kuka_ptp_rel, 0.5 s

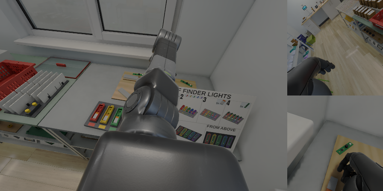R joints 44 99 -116 52 -74 56 -30, -82 -846 33, -4 -34 -94, -99 15 -1, 30, tips 16 16 107, 16 78 108, 6 44 74, -10 40 66, -21 39 60. L joints 113 25 -57 78 69 -111 45, 516 139 525, 0 0 -100, -100 0 0, 96, tips 15 12 123, 21 -106 124, 4 -106 125, -13 -107 122, -28 -104 102. Torso joints 291. Base. Head -81 47. Camera 22 -82 601, 7 -67 -74, -99 -15 4

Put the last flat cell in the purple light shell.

R: PTP_REL {A1 -0.15, A2 -0.36, A3 -0.54, A4 -0.23, A5 0.61, A6 -0.44, A7 -0.06}
